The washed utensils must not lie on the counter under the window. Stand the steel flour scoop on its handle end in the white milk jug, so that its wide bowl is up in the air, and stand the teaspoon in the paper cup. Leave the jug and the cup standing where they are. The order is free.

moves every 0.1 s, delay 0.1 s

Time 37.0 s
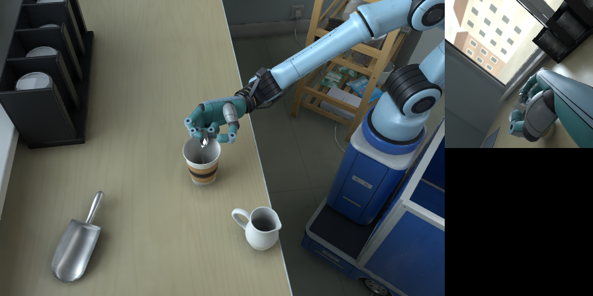C552 R491684398489501401401492511022t520528628i520583629m508552585r488549574l474547568e620637473

Rr500500502l500500502
Rr500500502
R501497502r500500502
R501492504l501500501
R501485508t500499500r500499502
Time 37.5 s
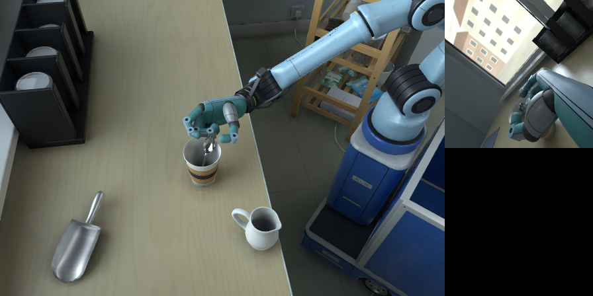C552 R491683399489501401401492511024t519526628i520586629m508551588r488549577l474547570e620637473

R501480511l501499501
R502474514
R503469516
R503468516
R502473514
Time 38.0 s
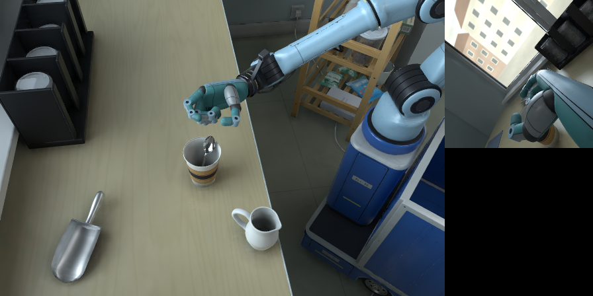C552 R492671405489501401401492511025t519526628i520586629m508551588r488548578l475546571e625632476

R501481511
R501486507
R501492503
hold
hold
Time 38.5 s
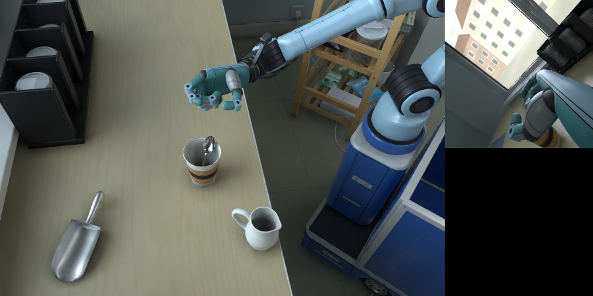C552 R492665408489501401401492511025t519526628i520586629m508551588r488548579l475546571e627630476

hold
Rt500500501i500501502m500500501
Rt501494510i500509512m499501514
Rt501481518i503523519m498512537
Rt502469518i507532516m499545555
Rt501470509i507523507m501569544
Rt498482501i506509501m502552522
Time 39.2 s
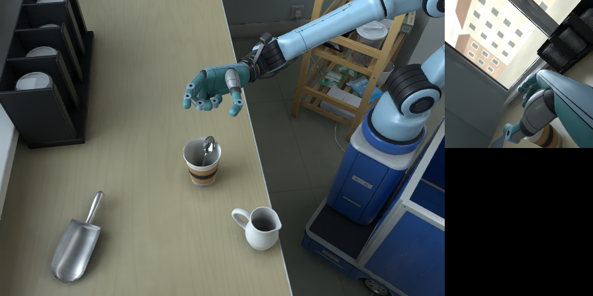C552 R492665408489501401401492511092t521495649i525620650m506592646r488548579l475546571e627630476

Rt497492498i503505499m501529503
Rm500512500
Rm500508500
hold
hold
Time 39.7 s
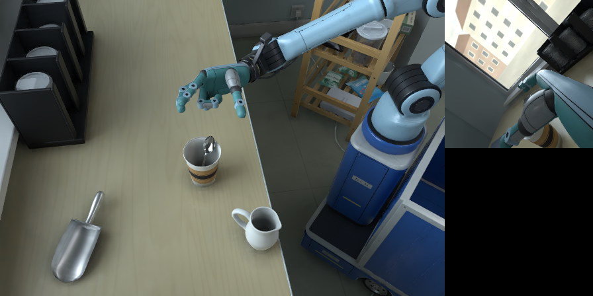C552 R492665408489501401401492511114t518487647i528623649m507625649r488548579l475546571e627630476

R499499498502501500500t500507501i500497500m500496500
R497498495504501500500t500509501i500493500m500493500
R495497490508503500500i500496500m500490500
R493496485512504500500t499505500m500495500
R491495479516505499500i500498499m500496500
R488494475519506499500t500502500i500499500m500499500
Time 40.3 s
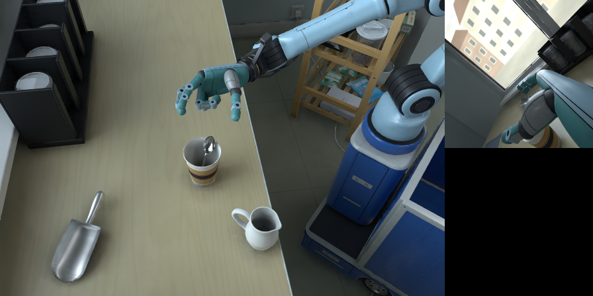C552 R490665404486512402401491513101t518497648i528617649m507615649r488548579l475546571e628627476

R485495473521507499500t500507501i500496501m500496500r500500498l500501498
R482496472522507499500t501500500i500498500m500499500r501500500l500501500
R479496471522507499500t500499500r500500501
R477497471521507500500r500500501l500500501
R479498475518506500500
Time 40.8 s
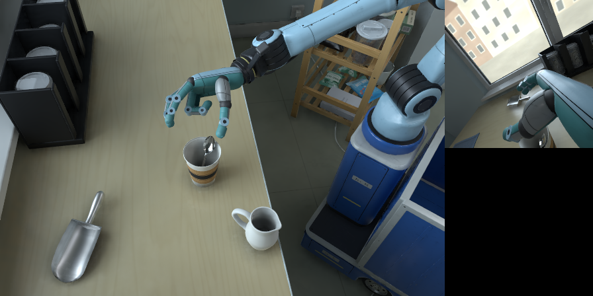C552 R482664392477543413403486519096t518499648i528613649m507613649r488548579l474547571e623619471

R482500479514505500500
R484500482512505500500
R485500484511504500500
R487500487509503500500
R489501490506502499500
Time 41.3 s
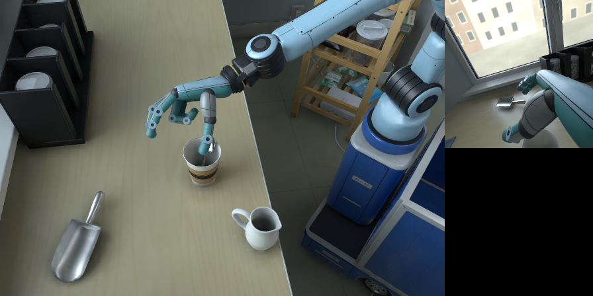C552 R474665383470560426405481523096t518499648i528613649m507613649r488548579l474547571e614609464

R492500491504501500500
R492500492504501500500
R492499493504501500500
R491499492504502500500
R492500492504502500500
